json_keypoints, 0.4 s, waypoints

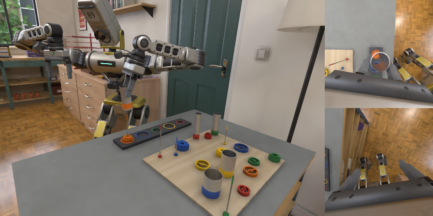R 312 -139 264, 0 0 -100, 0 -100 0, 110. L 379 263 234, 25 -23 -94, -68 -73 0, 41. Base. Camera 1043 619 427, -91 -27 -32, -30 95 4
{"right": {"points": [311.6, -139.0, 383.8, 311.7, -73.8, 263.9, 311.6, -203.8, 263.7]}, "left": {"points": [349.5, 290.3, 347.2, 358.8, 240.5, 234.3, 400.0, 285.1, 234.3]}, "base": [0.0, 0.0, 0.000]}

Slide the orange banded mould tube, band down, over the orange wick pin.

{"right": {"points": [311.6, -139.1, 383.5, 311.7, -73.9, 263.7, 311.6, -203.9, 263.4]}, "left": {"points": [348.8, 290.3, 347.3, 361.5, 244.0, 234.4, 395.9, 281.3, 234.4]}}
